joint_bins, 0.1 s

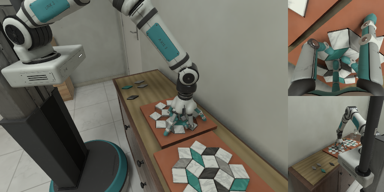R joints 14 61 80 1 39 -124, 653 -146 837, 0 1 -100, -33 94 1, 30, tips 0 -23 133, 101 -33 139, 14 18 133, -14 18 133, -103 -34 137. Torso joints 779. Base. Camera 486 -600 1315, 0 82 -57, 100 -4 -6

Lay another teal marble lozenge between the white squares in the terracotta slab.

128 127 128 128 128 128 53 128 127 128 128 128 128 128 128 128 128 128 128 128 128 128 128 128 128 128
